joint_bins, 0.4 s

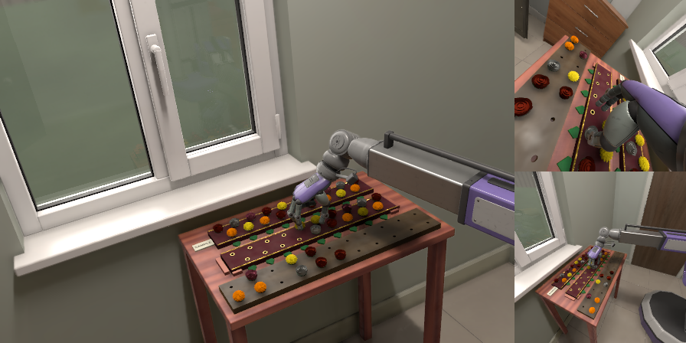R joints -28 93 222 33 -75 -64, 655 447 65, 0 0 -100, 2 100 0, 47, tips 14 16 122, 24 78 123, 7 77 123, -9 30 74, -18 31 65. Torso joints 468. Camera -427 711 804, 88 -11 -46, -19 -97 -12

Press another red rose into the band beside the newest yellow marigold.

124 129 61 127 129 132 126 128 128 128 128 128 128 128 128 128 128 129 130 128 128 129 128
